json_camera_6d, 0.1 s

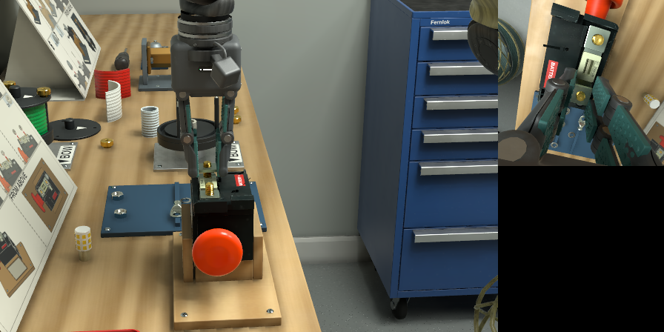R -52 -12 1023, 0 93 37, -100 3 -7, 22. Camera 525, 0 -93 -38
{"arm": {"position": [-0.052, -0.012, 1.023], "rotation": [0.079, 0.372, -0.925, -0.997, 0.026, -0.075], "gripper": 0.022}}

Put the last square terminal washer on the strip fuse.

{"arm": {"position": [-0.052, -0.007, 1.025], "rotation": [0.079, 0.371, -0.925, -0.997, 0.027, -0.074], "gripper": 0.000}}
